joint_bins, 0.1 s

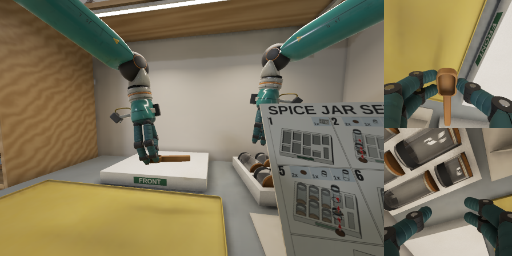R joints 138 78 -117 96 -66 65 71, 559 -284 176, 12 9 -99, -82 57 -5, 45, tips 0 -31 146, 12 30 147, -12 30 147. L joints 140 45 -120 88 -47 55 43, 539 42 137, -4 -19 -98, 99 -10 -2, 23, tips 0 19 145, 12 -22 146, -12 -21 147. Torso joints 395. Base. Camera 188 -13 237, 99 -14 -8, -14 -99 0

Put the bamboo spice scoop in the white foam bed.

129 116 133 130 130 134 124 90 128 128 128 128 128 128 128 128 128 132 122 130 128 129 126 138 15 128 128 128 128 128 128 128 128 128 128 128 128 128
